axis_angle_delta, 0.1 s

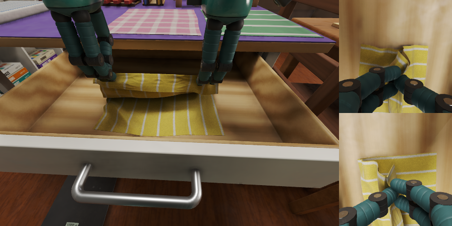R 400 -52 756, 0 0 -100, -100 0 0, 0, tips 0 -6 145, 12 2 146, -12 6 147. L 393 129 764, 0 1 -100, 100 1 0, 0, tips 0 7 145, 12 -2 146, -12 -4 147. Base. Head 3 46. Camera 174 4 890, 70 4 -72, 5 -100 0

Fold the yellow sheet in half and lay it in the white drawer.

right position: -1.0 -0.1 -1.2; rotation: -0.01 0.46 0.89 0.1; thumb: 0.0 2.7 -1.6; index: 0.0 -1.9 -1.1; middle: 0.0 -2.3 -1.3
left position: -1.0 -0.2 -1.4; rotation: -0.49 0.85 -0.20 0.1; thumb: 0.0 -2.7 -1.6; index: 0.0 1.9 -1.1; middle: 0.0 2.2 -1.2
base: 0.0 0.0 0.0
